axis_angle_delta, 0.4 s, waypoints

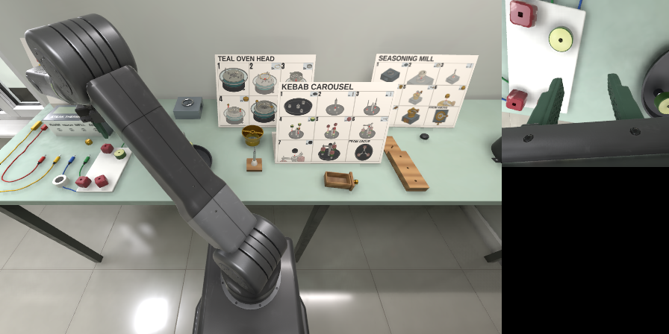R 483 480 1006, -1 0 -100, 29 -96 0, 48. Base. Head 0 50. Camera -92 3 1506, 64 0 -77, 0 -100 0

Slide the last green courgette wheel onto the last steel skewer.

position: 1.5 4.4 -3.4; rotation: 0.01 -0.01 1.00 16.4
base: 0.0 0.0 0.0
